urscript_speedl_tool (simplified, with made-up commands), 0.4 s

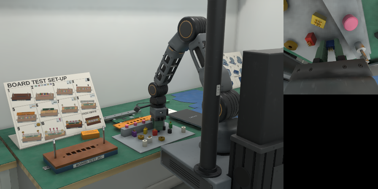R 74 492 1294, 0 100 0, -25 0 97, 22. Base. Camera 1322, 0 25 97, 100 1 0

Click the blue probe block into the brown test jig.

speedl(in_tool([0.000, 0.000, -0.015, 0.00, 0.00, 0.00]), a=5)
rq_move(228)
set_base([0.000, 0.000, 0.000])
